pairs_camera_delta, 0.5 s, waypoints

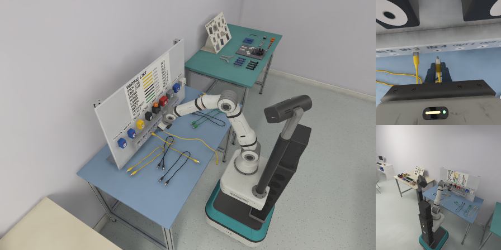R -189 27 1578, -40 44 80, 49 -63 60, 13. Base. Camera 1254, 0 -69 -72

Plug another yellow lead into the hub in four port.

position x=-6 y=-3 z=+3 grip=-13 | base forward=+0 left=+0 turn_left=+0.0
